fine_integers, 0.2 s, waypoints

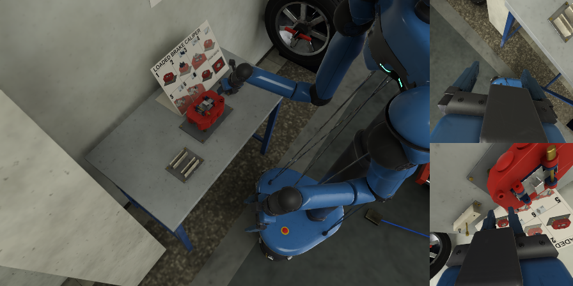R 464 -363 157, 39 -27 -88, 87 42 26, 30. L 369 250 203, 48 0 -88, 0 -100 0, 94. Base. Camera 471 532 1274, 2 -48 -88, -100 -1 -2
46427,-36251,15711,14718,22038,-82,2984,36906,25031,20287,30420,-20,7814,9400,0,0,0

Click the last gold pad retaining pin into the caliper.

45353,-38836,15542,16471,22230,779,2984,36922,25021,20284,30405,45,7768,9400,64,7,1
